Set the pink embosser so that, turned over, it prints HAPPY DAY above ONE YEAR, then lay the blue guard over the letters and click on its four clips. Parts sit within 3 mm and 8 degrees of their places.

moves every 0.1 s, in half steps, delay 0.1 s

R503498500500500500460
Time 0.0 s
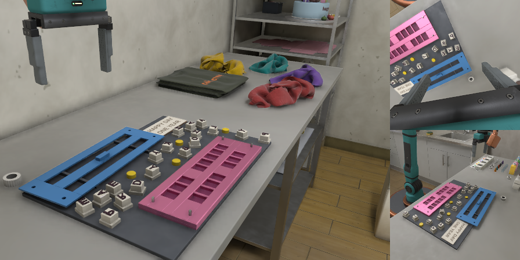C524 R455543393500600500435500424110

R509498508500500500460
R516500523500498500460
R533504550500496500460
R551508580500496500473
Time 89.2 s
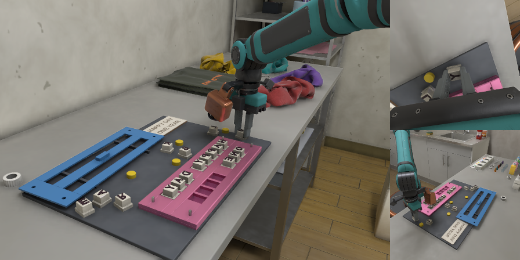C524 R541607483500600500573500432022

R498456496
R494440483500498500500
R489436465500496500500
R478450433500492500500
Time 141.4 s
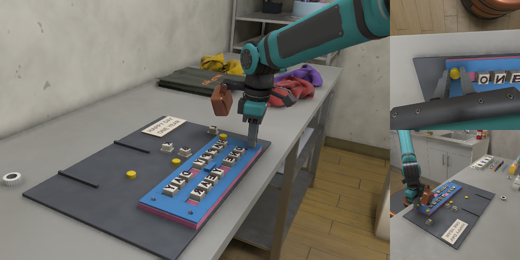C524 R545604461500600501469501405024

hold
R501494499
R500476497
R498456496499500501500
R487448491
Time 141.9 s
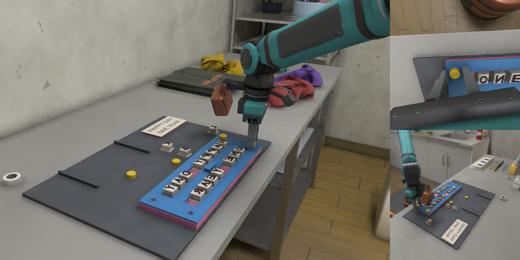C524 R545604461500600500469501405032

R471456484
R440472474
R411486463
R387494452
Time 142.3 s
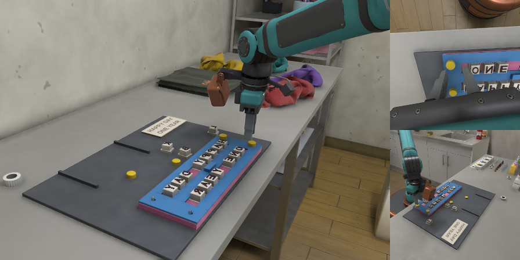C524 R541597459500600500469500405032

R372498446
R366498444500500500500
R364502444
R368508445
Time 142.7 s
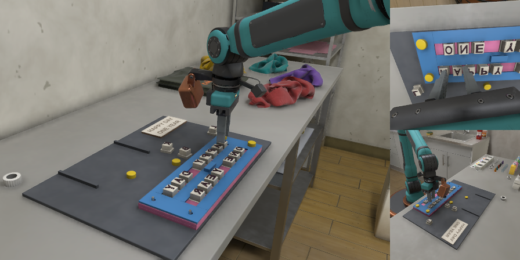C524 R521596452500600500469500405032

R374516448
R398522457
R424526467
R455520480
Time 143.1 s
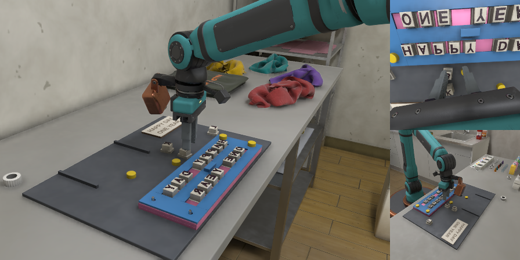C524 R501599443501600500470500405032

hold
R493504496
hold
hold
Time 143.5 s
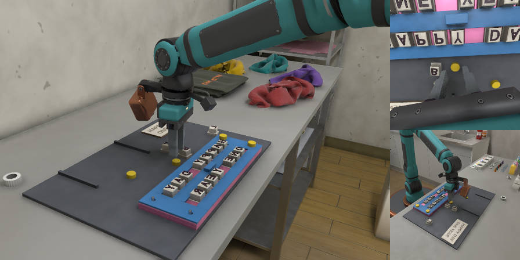C524 R495601441501600500470500405032

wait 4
R503498500
hold
hold
hold
R501516499
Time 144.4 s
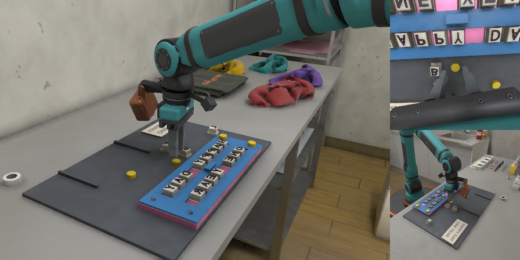C524 R495602441500600500470500405032

R501532499
R501538499
R501532499
R501522499
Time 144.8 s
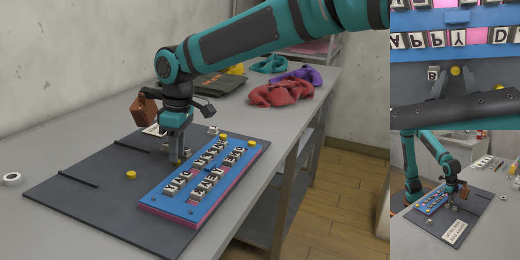C524 R495606441500600500470500405032

R501514499
R501508499
hold
hold
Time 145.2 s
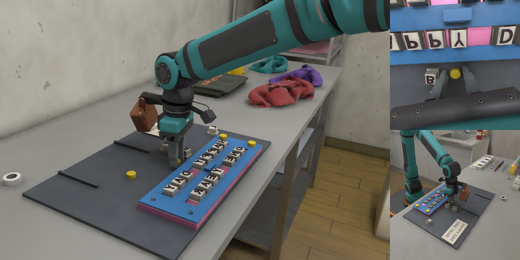C524 R496609441500600500470500405032

hold
R501498499500500500468
hold
hold
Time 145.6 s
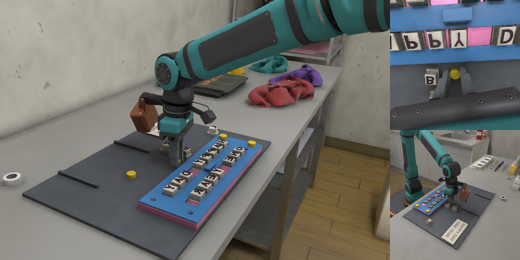C524 R496609441500600500470500405022

hold
R500494500
R500476500
R500456497
R498440482500502500500
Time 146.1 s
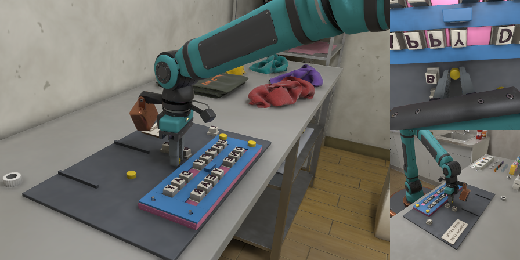C524 R495608441500600500470500405021

R493436458500504500500
R485446423500508500500
R476460388500512500500
R471478361500514500500
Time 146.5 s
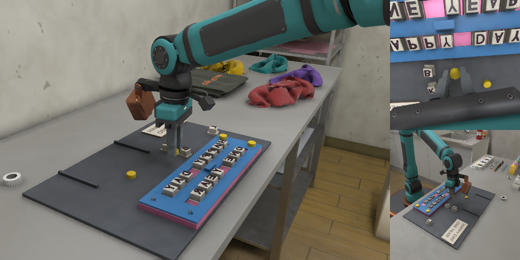C524 R494599434500600500467500406021

R469488345499516501500
R469498343499516501500
R472506351499516501500
R477516378499514501500
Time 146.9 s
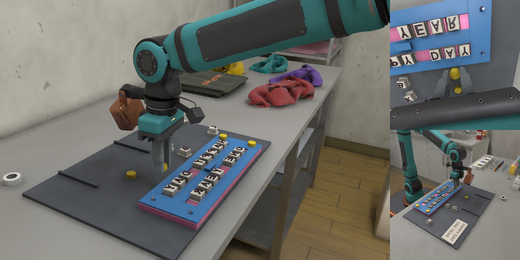C524 R489597410500600501459501409021

R484522411499510501500
R491520448
hold
hold
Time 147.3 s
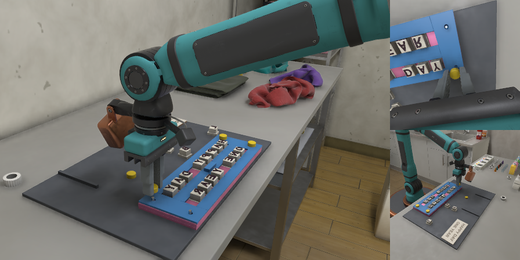C524 R486600396500600500454500411021

hold
R501498499
hold
R503502497
R504510498
R507516498
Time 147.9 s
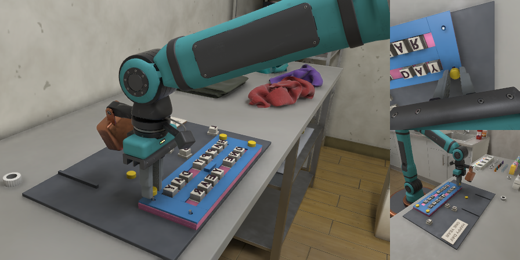C524 R486601395500600500454500411021

R506516500
R503516500
R503516500
R501518499
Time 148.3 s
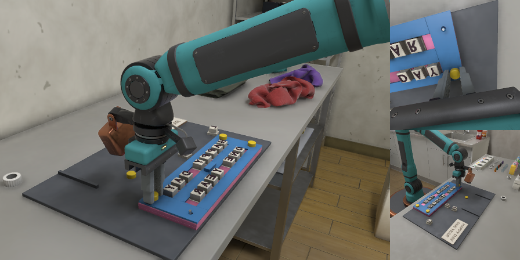C524 R486604395500600500454500411021

R501520499
R501522499
hold
hold
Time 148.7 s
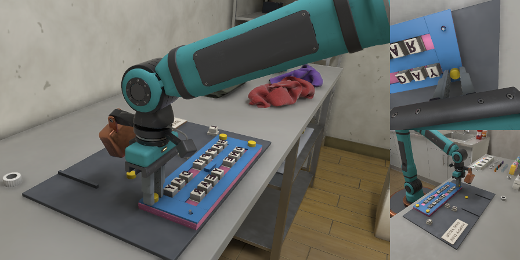C524 R486605395499600500454500411021

R501520499
hold
hold
R501508499
R501496499
R501494499
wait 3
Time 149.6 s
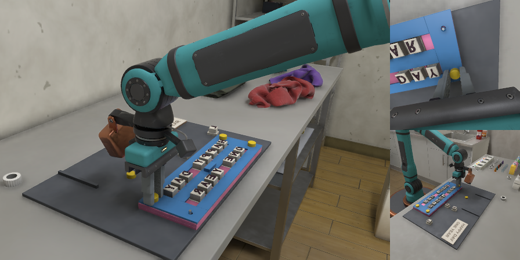C524 R486605395500600500454500411021

R501494499500500500515
hold
hold
hold
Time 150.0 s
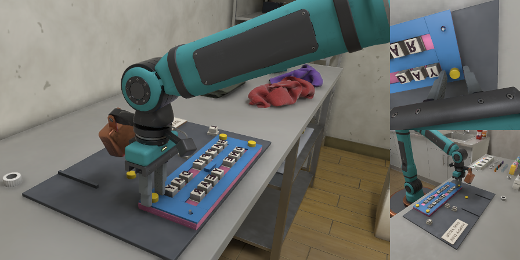C524 R486604395500600500454500411036

R501486499
R501466499
R497454509
R489456523
R475470550
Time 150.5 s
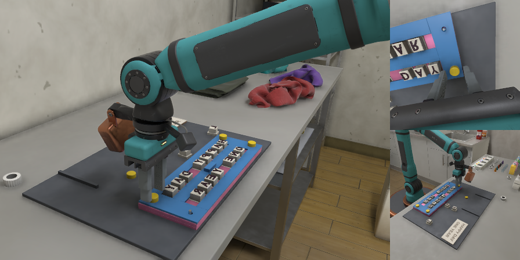C524 R486600395500600500454500411036

R455484584
R442498610
R434510624
R439520615
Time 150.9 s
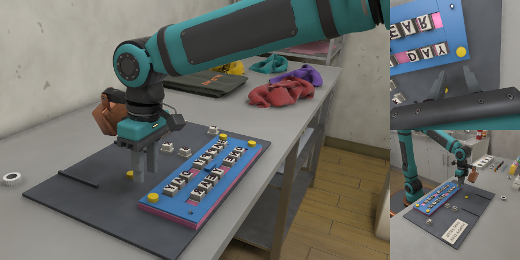C524 R480597406500600500454499411036

R452526592
R471524560
R484514532
hold
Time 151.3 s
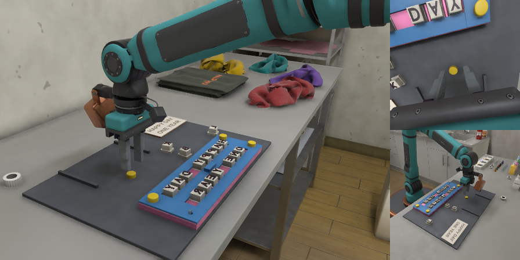C524 R471601422500600499454499411036

hold
hold
hold
R501516499
R501532499
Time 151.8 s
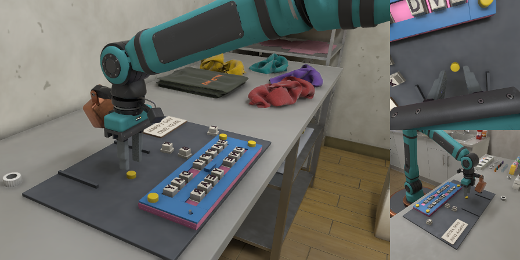C524 R470602424500600500454500411036

R501538499
R501534499
R500522500
R501514499
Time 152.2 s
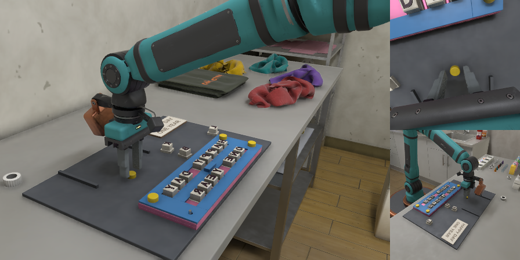C524 R470607424500600500454500411036

hold
hold
hold
hold
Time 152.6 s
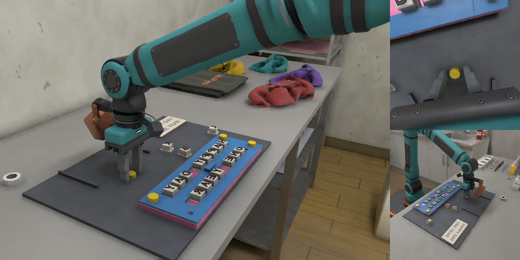C524 R470609424500600500454500411036

R501498501500500500464
hold
hold
R501498499
R501486499
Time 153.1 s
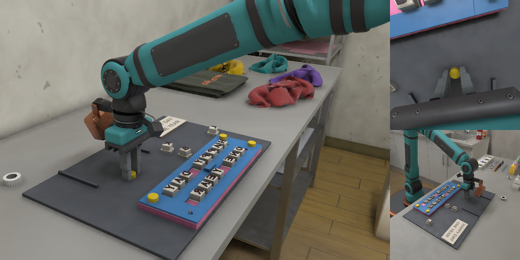C524 R470609424500600500454500411021

R501466499
R507446493
R516436482
R535440462
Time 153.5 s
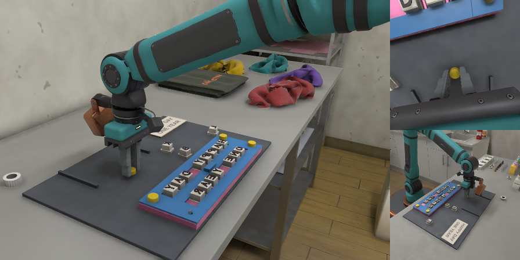C524 R470606424500600500454500411021

R557452439
R575468417
R589482402
R593492395
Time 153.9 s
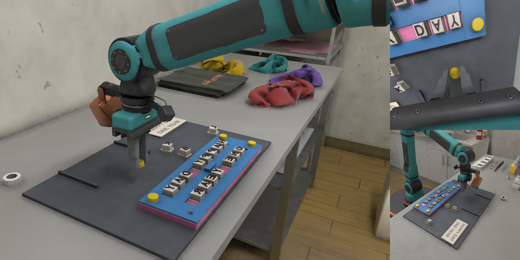C524 R478597416500600500454500411021

R597498393
R595500395
R593504398
R580510411
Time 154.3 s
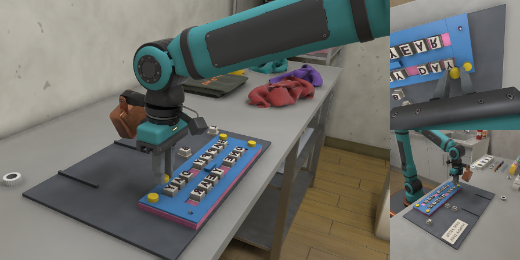C524 R493597399500600500454500411021

R563520430
R541522456
R522516477
R510506490
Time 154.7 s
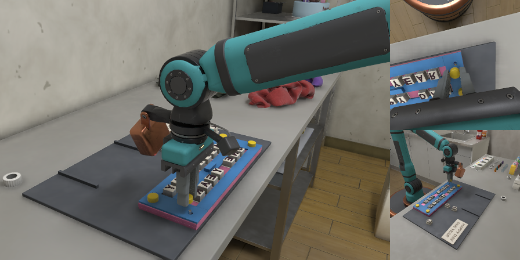C524 R504599386500600500454500411021

hold
hold
hold
R500506500
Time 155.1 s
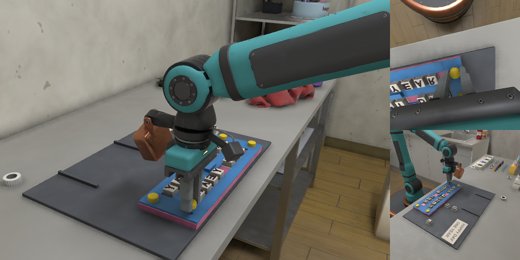C524 R505600385500600500454500411021

R500512500
R500516500
R501516499
R501516499
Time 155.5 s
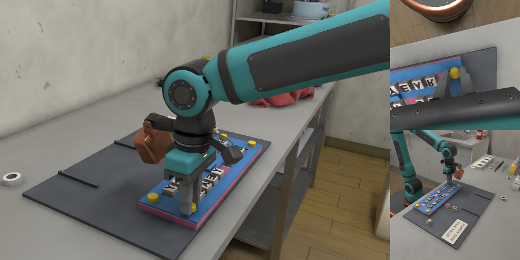C524 R505603385500600500454500411021

R503518500
R503520500
R503520500
R501522499
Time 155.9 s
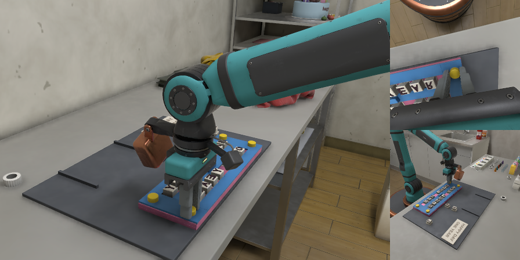C524 R505604385500600500454500411021

R501520499
hold
hold
R501508499
R501498499
R501494499
hold
hold
hold
R501498499
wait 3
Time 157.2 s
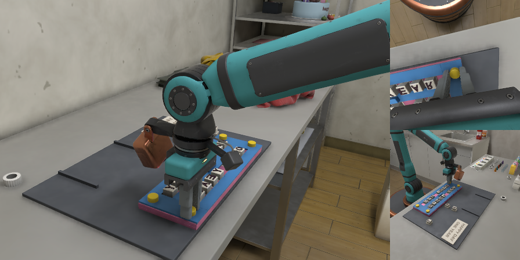C524 R505604385500600500454500411021

R501498499500500500515
hold
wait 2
R503496500
R503482500
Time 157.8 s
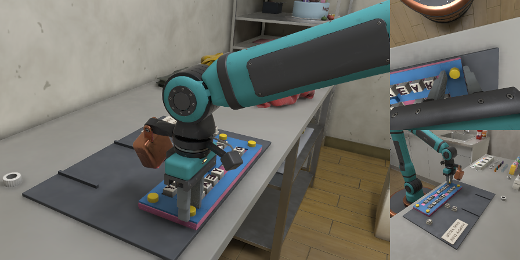C524 R505604385500600500454500411036

R501462499
R504436498
R507412496
R517396491
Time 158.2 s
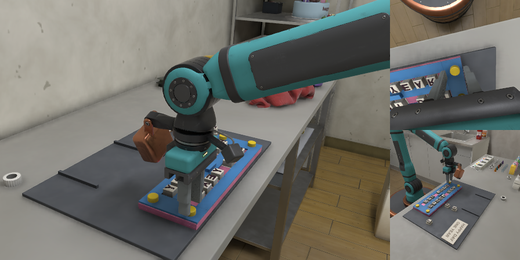C524 R505600385500600500454500411036

R526384486
R540388480
R547394476
R549416474
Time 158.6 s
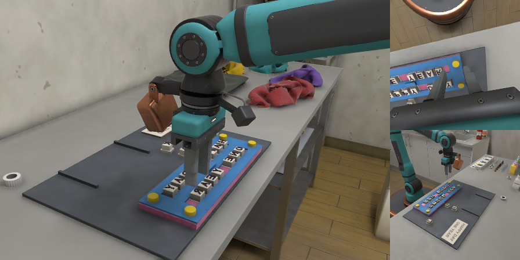C524 R508583384500600500454500411036

R543440477
R531464485
hold
hold
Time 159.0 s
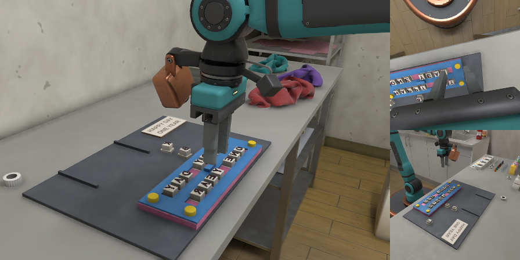C524 R515571380500600500454500411036

hold
hold
hold
hold
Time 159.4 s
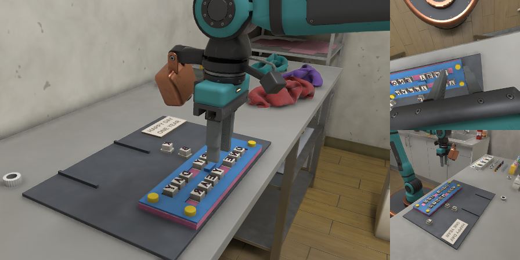C524 R516571380500600500454500411036

hold
hold
hold
hold
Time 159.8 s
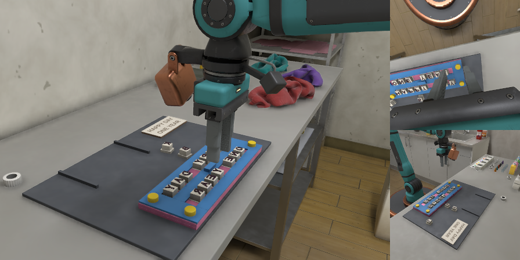C524 R516571380500600500454500411036

done
